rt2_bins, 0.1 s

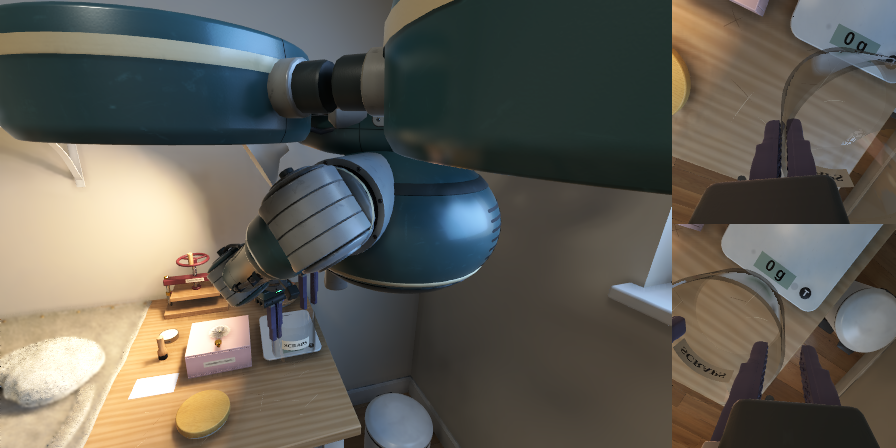R 273 -176 191, 0 0 -100, -26 -97 0, 26. L 302 -69 147, 0 0 -100, -26 -96 0, 4. Camera -138 454 647, 44 -84 -30, -88 -47 2

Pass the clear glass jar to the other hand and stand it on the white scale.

0 128 128 121 128 128 128 173 128 128 128 128 128 128 255
